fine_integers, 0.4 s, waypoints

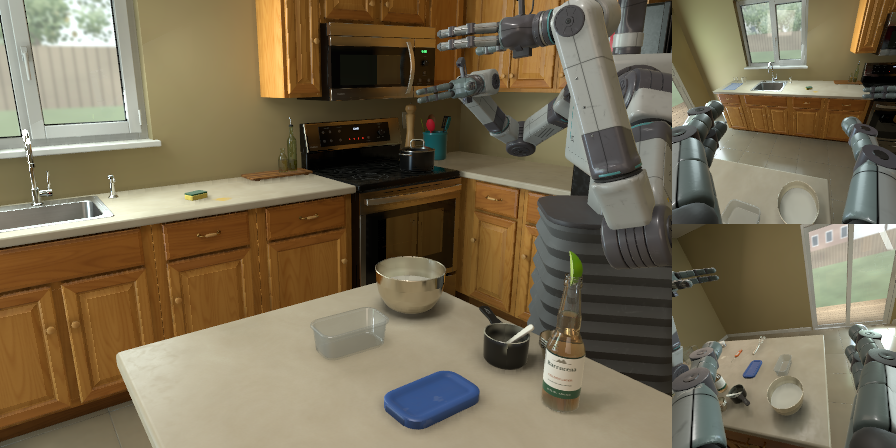R 422 -37 516, 50 86 -8, 85 -50 -17, 126, tips 0 -75 146, 12 74 147, -12 74 147. L 378 332 614, 85 -51 -12, -53 -84 -11, 122, tips 0 70 146, 12 -69 147, -12 -69 147. Camera 394 1434 553, 21 -94 -27, -98 -22 -2
42196,-3708,51648,-16922,-7949,-14133,12610,0,-7488,14559,1152,7362,14675,-1152,7362,14675,37793,33228,61361,20450,-6993,18685,12243,0,7044,14583,1151,-6909,14697,-1152,-6909,14697

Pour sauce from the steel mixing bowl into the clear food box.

42174,-3755,51720,-16912,-7946,-14141,12610,0,-7487,14560,1152,7360,14675,-1151,7360,14675,39281,33220,51861,22087,-2820,16299,9274,0,5711,14579,1151,-5064,14688,-1152,-5064,14688
